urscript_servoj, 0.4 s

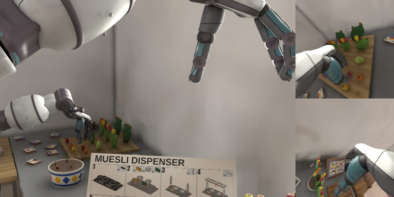R joints 71 69 -32 92 47 -91 42, 696 -651 560, 8 -6 -99, 80 -59 10, 119, tips 21 -14 152, 30 130 154, 6 130 155. L joints 15 30 1 103 2 -83 49, 613 490 80, 0 0 -100, -69 -72 0, 33, tips 22 -31 154, 34 -85 154, 9 -85 155. Torso joints 558. Camera 363 -1115 629, 34 92 -21, 94 -35 1
servoj([1.2355, 1.1975, -0.5499, 1.6033, 0.8208, -1.5913, 0.7338]) # right
rq_move(0) # right
set_thumb([0.021, -0.014, 0.152]) # right
set_index([0.030, 0.130, 0.154]) # right
set_middle([0.006, 0.130, 0.155]) # right
servoj([0.2570, 0.5150, 0.0158, 1.8053, 0.0357, -1.4555, 0.8613]) # left
rq_move(184) # left
set_thumb([0.022, -0.031, 0.154]) # left
set_index([0.034, -0.085, 0.154]) # left
set_middle([0.009, -0.085, 0.155]) # left
set_torso([0.558])

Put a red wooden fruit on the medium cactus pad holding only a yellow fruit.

servoj([1.2340, 1.1968, -0.5513, 1.6029, 0.8197, -1.5911, 0.7340]) # right
servoj([0.2471, 0.5157, 0.0060, 1.7863, 0.0306, -1.4352, 0.8738]) # left
rq_move(183) # left
set_middle([0.009, -0.085, 0.154]) # left
